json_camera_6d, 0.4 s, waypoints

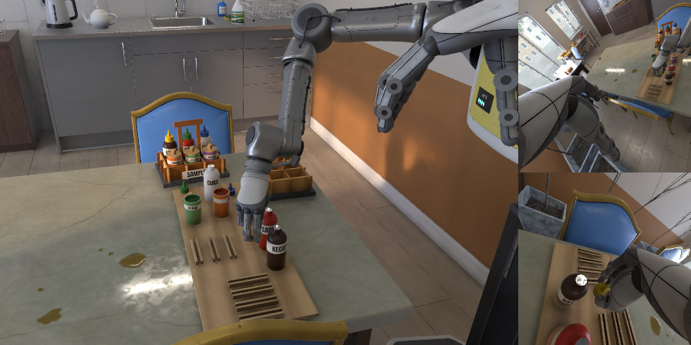R -8 148 1103, -2 88 47, -27 44 -85, 23, tips 15 30 135, 26 69 135, 7 69 135, -11 45 63. L 202 -53 477, -1 88 47, 94 17 -30, 104, tips 9 10 133, 25 -112 135, 7 -113 135, -11 -113 131. Base. Camera 763, 1 -88 -47
{"right": {"position": [-0.008, 0.148, 1.103], "rotation": [0.962, 0.145, -0.233, -0.273, 0.445, -0.853], "gripper": 0.023, "thumb": [0.015, 0.030, 0.135], "index": [0.026, 0.069, 0.135], "middle": [0.007, 0.069, 0.135], "ring": [-0.011, 0.045, 0.063]}, "left": {"position": [0.202, -0.053, 0.477], "rotation": [0.343, -0.440, 0.830, 0.939, 0.172, -0.297], "gripper": 0.104, "thumb": [0.009, 0.010, 0.133], "index": [0.025, -0.112, 0.135], "middle": [0.007, -0.113, 0.135], "ring": [-0.011, -0.113, 0.131]}, "base": [0.000, 0.000, 0.000]}

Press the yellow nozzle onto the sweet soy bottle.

{"right": {"position": [0.029, 0.100, 1.080], "rotation": [0.884, 0.234, -0.405, -0.468, 0.409, -0.783], "gripper": 0.008, "thumb": [0.016, 0.047, 0.130], "index": [0.025, 0.060, 0.133], "middle": [0.007, 0.062, 0.132], "ring": [-0.011, 0.046, 0.060]}, "left": {"position": [0.202, -0.054, 0.478], "rotation": [0.343, -0.439, 0.831, 0.939, 0.173, -0.297], "gripper": 0.104, "thumb": [0.009, 0.010, 0.133], "index": [0.025, -0.112, 0.135], "middle": [0.007, -0.113, 0.135], "ring": [-0.011, -0.113, 0.131]}, "base": [0.000, 0.000, 0.000]}
